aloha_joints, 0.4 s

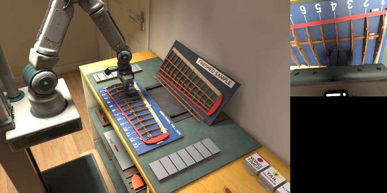R joints -13 26 -17 130 16 26 -16, 439 -13 58, 1 0 -100, 1 100 0, 2. Torso joints 541. Base. Camera 65 -926 801, 37 69 -62, 89 -46 2
[-0.222, 0.445, -0.293, 2.264, 0.277, 0.459, -0.284, 0.02, 0.541, 0.000, 0.000, 0.000]

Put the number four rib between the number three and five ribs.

[-0.207, 0.467, -0.277, 2.271, 0.291, 0.430, -0.297, 0.00, 0.541, 0.000, 0.000, 0.000]
